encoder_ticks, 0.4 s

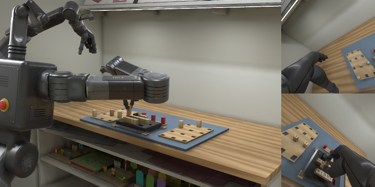R joints 100 66 -80 130 61 -88 74, 461 -263 111, 0 0 -100, 98 -20 0, 4, tips 15 32 124, 16 59 125, 6 44 63, -9 41 57, -22 41 52. L joints 129 17 -77 85 82 -100 67, 514 17 345, 0 0 -100, -100 0 0, 96, tips 15 12 123, 21 -106 124, 4 -106 125, -13 -107 122, -28 -104 102. Torso joints 186. Base. Camera -835 -1013 466, 87 46 -19, 47 -88 2
3186,2804,1134,3525,2746,1051,2890,4,15,32,124,16,59,125,6,44,63,-9,41,57,-22,41,52,3517,2242,1168,3019,2986,911,2810,96,15,12,123,21,-106,124,4,-106,125,-13,-107,122,-28,-104,102,186,0,0,2048

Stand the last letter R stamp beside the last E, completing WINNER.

3165,2993,1162,3559,2789,1130,2759,0,17,42,121,18,49,122,6,45,62,-10,43,55,-21,41,51,3517,2243,1167,3018,2986,912,2809,96,15,12,123,21,-106,124,4,-106,125,-13,-107,122,-28,-104,102,186,0,0,2048
